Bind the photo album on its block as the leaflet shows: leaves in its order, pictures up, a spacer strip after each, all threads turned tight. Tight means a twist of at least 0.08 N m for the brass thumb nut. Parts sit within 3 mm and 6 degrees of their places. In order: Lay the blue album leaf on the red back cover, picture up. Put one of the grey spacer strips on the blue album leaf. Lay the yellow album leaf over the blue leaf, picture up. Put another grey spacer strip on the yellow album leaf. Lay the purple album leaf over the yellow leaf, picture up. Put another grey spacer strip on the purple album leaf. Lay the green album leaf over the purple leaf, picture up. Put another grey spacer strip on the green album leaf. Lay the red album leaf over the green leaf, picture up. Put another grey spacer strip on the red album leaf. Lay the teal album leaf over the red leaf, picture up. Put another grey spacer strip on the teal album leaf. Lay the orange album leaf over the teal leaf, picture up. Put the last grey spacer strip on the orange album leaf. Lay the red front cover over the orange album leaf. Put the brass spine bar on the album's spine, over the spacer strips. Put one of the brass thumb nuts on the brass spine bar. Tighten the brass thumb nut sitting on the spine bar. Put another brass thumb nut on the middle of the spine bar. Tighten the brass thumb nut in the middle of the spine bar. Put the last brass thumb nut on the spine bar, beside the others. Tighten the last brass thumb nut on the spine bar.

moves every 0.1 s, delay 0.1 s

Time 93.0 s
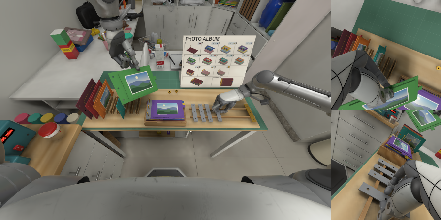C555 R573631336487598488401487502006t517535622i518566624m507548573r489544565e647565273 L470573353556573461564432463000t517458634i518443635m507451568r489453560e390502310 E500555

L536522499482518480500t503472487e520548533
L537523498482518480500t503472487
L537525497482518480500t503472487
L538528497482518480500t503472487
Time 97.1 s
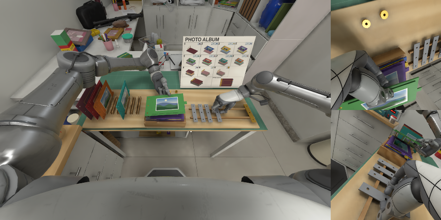C555 R573632336487598488401487502006t517535622i518566624m507548573r489544565e647565272 L503609349539497408492400499000t517458634i518443635m507451568r489453560e421561334 E500555

Rt500504499 L499507499t503472487
Rt500504499 L499511499t503472487
Rt500504499 L499512498t503472487
Rt500504499 L500511498t503472487
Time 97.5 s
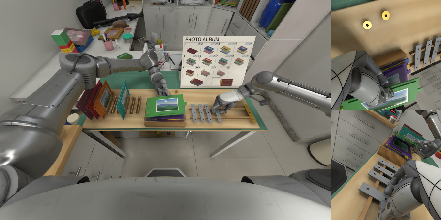C555 R573632336487598488401487502006t517535622i518566624m507548573r489544565e647565272 L503612349539497408492400499000t517458633i519443635m507451568r489453560e422563334 E500555

Rt500504499 L500507498501500500500t503472487
Rt500504499 L499503499t503472487
Rt500504499 Lt503472487
Rt500504499 Lt503472487
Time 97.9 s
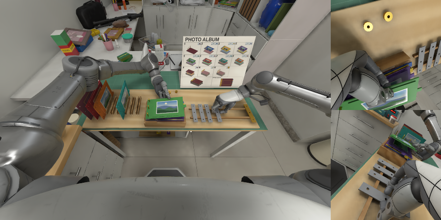C555 R573632336487598488401487502006t517535622i518566624m507548573r489544565e647565272 L503615349539498408492400499000t517458633i519443635m507451568r489453560e423565334 E500555

Rt500504499 Lt503472487
R499497499t500504499 Lt501484494i502516493
R499492499t500504499 Lt500498500i500502500
R499484499t500504499 L499498499t500501500i500499500
R499474499t500504499
